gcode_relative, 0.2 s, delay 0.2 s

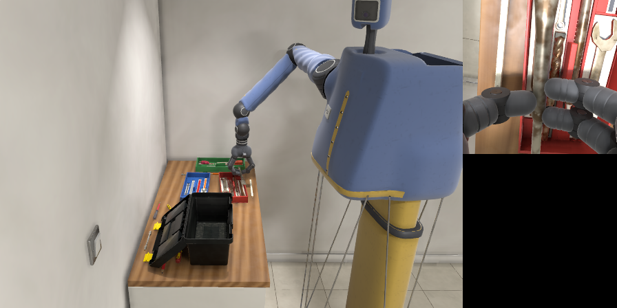R 359 -687 86, 1 0 -100, 100 -3 1, 6, tips 0 -15 158, 15 13 160, -15 13 159. Base. Camera 718 1294 1061, -14 -91 -39, -99 15 1

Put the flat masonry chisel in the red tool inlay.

G91 G1 X0.0 Y0.0 Z0.0 A0.0 B0.0 C0.0 S0.0
